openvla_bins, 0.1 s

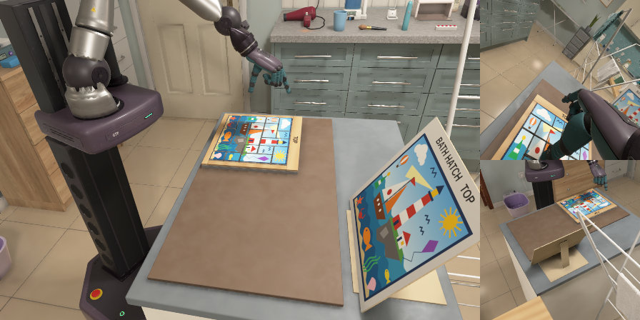R 92 -218 1036, 6 81 58, 98 6 -19, 72, tips 15 -12 123, 16 106 124, 6 44 74, -10 40 64, -21 39 60. Camera 579, -5 -81 -58

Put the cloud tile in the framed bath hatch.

128 128 128 128 128 128 191 128 128 128 128 128 128 128 128 128 128 128 128 128 128 128
